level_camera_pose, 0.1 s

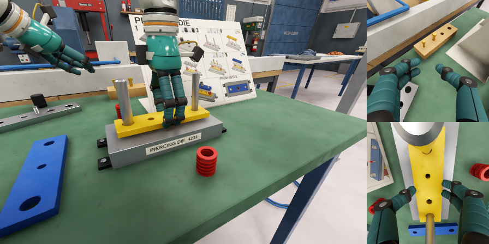R -40 138 303, -2 100 0, 46 1 -89, 50, tips 0 -32 145, 12 35 147, -12 35 147. L -292 69 468, 24 65 72, 95 1 -32, 30, tips 0 24 145, 12 -23 147, -12 -23 147. Base. Head 5 28. Camera 1049, 0 47 88, 100 0 0
R490534326498600500546501411050t500500500i500500500m500500500 L427517367524565572595501468030t500500500i500500500m500500500 B500500500 E500500

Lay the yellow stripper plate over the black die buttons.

R490534326498600500546501411035t500527491i500478495m500477495 L428518366524565572595501468032t500502500i500498500m500498500
